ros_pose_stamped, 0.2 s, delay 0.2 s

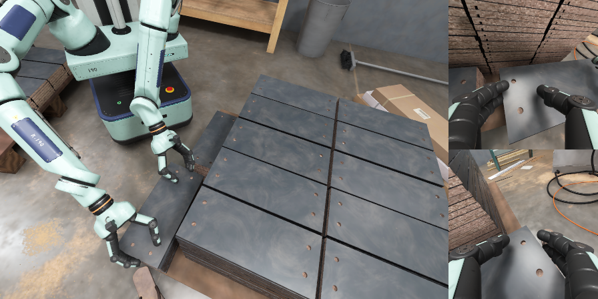R 918 -209 172, 71 29 -64, 19 -96 -22, 58, tips 0 -38 176, 15 36 178, -15 50 180. L 716 -10 174, 64 13 -76, 47 -85 24, 59, tips 0 38 177, 15 -36 178, -15 -50 179. Camera 1116 -102 881, -49 34 -81, 48 87 8
right_pose: {position: {x: 0.9181, y: -0.2094, z: 0.1717}, orientation: {x: -0.906, y: -0.043, z: -0.398, w: 0.140}}
right_gripper: {position: 0.0580}
right_thumb: {thumb_x: 0.0000, thumb_y: -0.0379, thumb_z: 0.1764}
right_index: {index_x: 0.0152, index_y: 0.0357, index_z: 0.1778}
right_middle: {middle_x: -0.0152, middle_y: 0.0496, middle_z: 0.1796}
left_pose: {position: {x: 0.7162, y: -0.0103, z: 0.1741}, orientation: {x: 0.898, y: 0.272, z: 0.345, w: 0.030}}
left_gripper: {position: 0.0585}
left_thumb: {thumb_x: 0.0000, thumb_y: 0.0377, thumb_z: 0.1767}
left_index: {index_x: 0.0152, index_y: -0.0364, index_z: 0.1778}
left_middle: {middle_x: -0.0152, middle_y: -0.0504, middle_z: 0.1791}

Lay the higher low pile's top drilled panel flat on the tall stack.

right_pose: {position: {x: 0.9165, y: -0.2041, z: 0.1991}, orientation: {x: -0.907, y: -0.039, z: -0.394, w: 0.144}}
right_gripper: {position: 0.0414}
right_thumb: {thumb_x: 0.0000, thumb_y: -0.0378, thumb_z: 0.1763}
right_index: {index_x: 0.0152, index_y: 0.0358, index_z: 0.1776}
right_middle: {middle_x: -0.0152, middle_y: 0.0142, middle_z: 0.1714}
left_pose: {position: {x: 0.7188, y: -0.0146, z: 0.2043}, orientation: {x: 0.896, y: 0.271, z: 0.349, w: 0.036}}
left_gripper: {position: 0.0425}
left_thumb: {thumb_x: 0.0000, thumb_y: 0.0371, thumb_z: 0.1765}
left_index: {index_x: 0.0152, index_y: -0.0365, index_z: 0.1778}
left_middle: {middle_x: -0.0152, middle_y: -0.0132, middle_z: 0.1721}
